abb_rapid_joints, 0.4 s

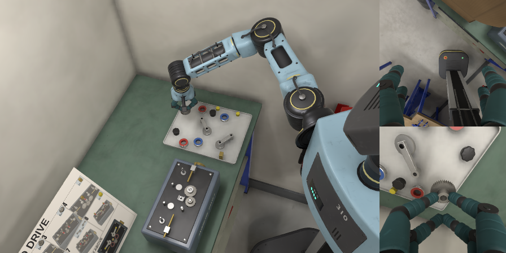R joints 72 99 -94 93 79 -69 7, 328 -620 956, -3 -21 -98, 99 -15 1, 12, tips 19 -13 130, 19 15 131, -19 5 128, -19 -6 128. L joints 113 51 -85 117 -66 103 -20, 378 162 1217, 0 0 -100, 0 -100 0, 112, tips 19 66 131, 19 -66 131, -19 -66 131, -19 66 131. Torso joints 792. Base. Camera 419 207 1978, -7 -57 -82, -96 25 -10
T_ROB_R: MoveAbsJ [72.2,99.2,-93.9,92.9,78.7,-68.9,7.1], vmax, fine, tool0;
T_ROB_R: g_MoveTo 12.3;
T_ROB_R: Set_thumb [18.6,-13.2,130.3];
T_ROB_R: Set_index [18.6,15.3,130.6];
T_ROB_R: Set_middle [-18.6,5.3,127.8];
T_ROB_R: Set_ring [-18.6,-5.7,127.7];
T_ROB_L: MoveAbsJ [112.9,50.5,-85.3,116.8,-66.4,102.8,-20.3], vmax, fine, tool0;
T_ROB_L: g_MoveTo 111.7;
T_ROB_L: Set_thumb [18.6,66.1,131.0];
T_ROB_L: Set_index [18.6,-66.1,131.0];
T_ROB_L: Set_middle [-18.6,-66.1,131.0];
T_ROB_L: Set_ring [-18.6,66.2,131.0];
Set_torso [792.4];
Set_base [0.0,0.0,0.0];

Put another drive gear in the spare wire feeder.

T_ROB_R: MoveAbsJ [79.0,99.8,-91.0,112.9,74.8,-78.6,3.7], vmax, fine, tool0;
T_ROB_R: g_MoveTo 0.0;
T_ROB_R: Set_thumb [18.6,0.2,124.8];
T_ROB_R: Set_index [18.6,-6.6,120.9];
T_ROB_R: Set_middle [-18.6,-8.4,120.5];
T_ROB_R: Set_ring [-18.6,7.7,120.5];
T_ROB_L: MoveAbsJ [112.9,50.6,-85.3,116.9,-66.4,102.7,-20.3], vmax, fine, tool0;
Set_base [0.1,0.0,0.0];
